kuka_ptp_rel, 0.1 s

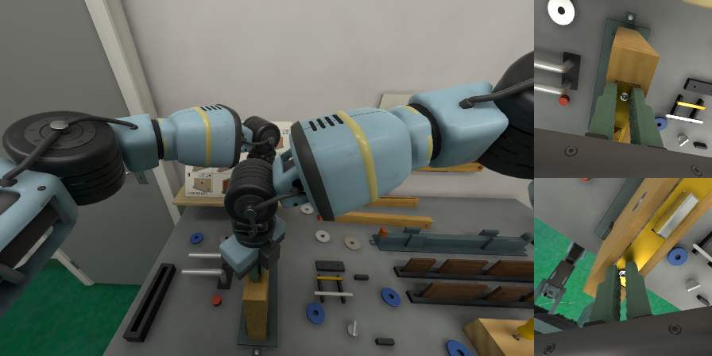R joints 132 6 -111 108 -67 66 43, 346 32 1057, 0 1 -100, 75 -66 -1, 7. L joints 119 7 -110 65 -69 80 54, 555 32 1057, 1 0 -100, -1 -100 0, 15. Torso joints 489. Base. Head 2 35. Camera 139 3 1431, 82 3 -57, 3 -100 0

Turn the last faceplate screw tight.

R: PTP_REL {A1 2.10, A2 -0.89, A3 -1.91, A4 -0.05, A5 2.24, A6 -2.02, A7 11.57}
R: GRIP(0.0)
L: PTP_REL {A1 1.05, A2 -0.24, A3 -1.67, A4 0.24, A5 1.63, A6 -1.05, A7 12.65}
L: GRIP(14.5)
